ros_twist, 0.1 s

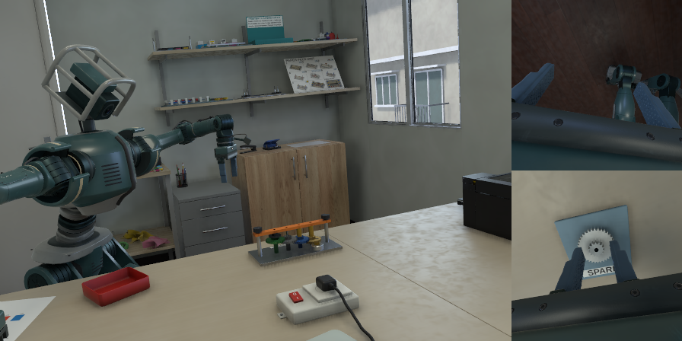R 303 -757 807, 0 -3 -100, -91 -42 1, 35. L 350 367 927, 0 0 -100, 0 -100 0, 110. Base. Camera 967 -1252 1233, -30 94 -17, 95 28 -10

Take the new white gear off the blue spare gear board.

right_twist: {linear: {x: -0.006, y: -0.004, z: -0.034}, angular: {x: 0.03, y: 0.01, z: 0.00}}
right_gripper: {position: 0.035}
left_twist: {linear: {x: 0.000, y: 0.000, z: 0.000}, angular: {x: 0.00, y: 0.00, z: 0.00}}
left_gripper: {position: 0.110}
cmd_vel: {linear: {x: 0.000, y: 0.000}, angular: {z: 0.00}}
